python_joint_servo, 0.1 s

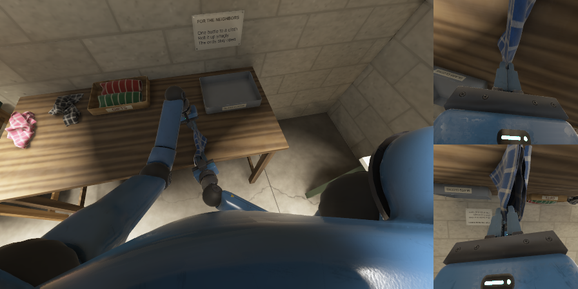R joints -53 -19 114 -54 -55 50, 425 -5 134, 90 9 -43, -19 96 -20, 13. L joints -17 33 71 12 -100 20, 600 5 129, 0 -21 -98, 0 98 -21, 5. Torso joints 748. Base. Camera 94 -12 836, 47 -9 -88, -19 -98 0
right.servo_j([-0.926, -0.325, 1.990, -0.946, -0.966, 0.874])
right.gripper.move(0.013)
left.servo_j([-0.304, 0.574, 1.238, 0.207, -1.745, 0.352])
left.gripper.move(0.005)
torso.move(0.748)
base.move(0.000, 0.000, 0.000)

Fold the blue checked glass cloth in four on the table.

right.servo_j([-0.960, -0.289, 1.932, -0.950, -0.967, 0.788])
right.gripper.move(0.008)
left.servo_j([-0.232, 0.531, 1.253, 0.306, -1.699, 0.287])
left.gripper.move(0.004)
